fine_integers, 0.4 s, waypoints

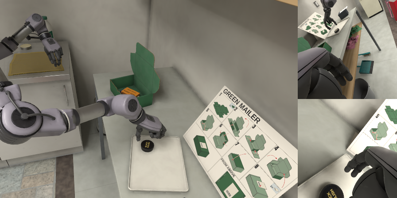R 419 -608 72, 0 0 -100, 85 -53 0, 76, tips 15 1 124, 25 92 126, 5 92 126, -11 40 66, -27 38 59. L 442 134 129, 1 -10 -99, 5 99 -10, 36, tips 15 -21 124, 23 -72 125, 5 -72 125, -11 -40 66, -27 -38 60. Base. Camera -92 -976 722, 65 49 -59, 64 -77 7
41872,-60758,7200,-27439,-15263,42,7554,1456,114,12441,2459,9176,12555,500,9162,12556,-1134,4044,6590,-2707,3768,5905,44210,13392,12864,736,31212,-1621,3593,1499,-2097,12396,2272,-7189,12520,500,-7190,12547,-1133,-4028,6558,-2705,-3767,5957,0,0,0

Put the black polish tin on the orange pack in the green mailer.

41852,-60575,1903,-27469,-15270,-10,7586,1469,187,12442,2488,9227,12553,500,9220,12555,-1155,4068,6526,-2745,3807,5844,44206,13488,12870,736,31214,-1611,3577,1457,-2042,12413,2290,-7182,12522,500,-7241,12557,-1162,-4026,6528,-2707,-3766,5965,19,-12,0
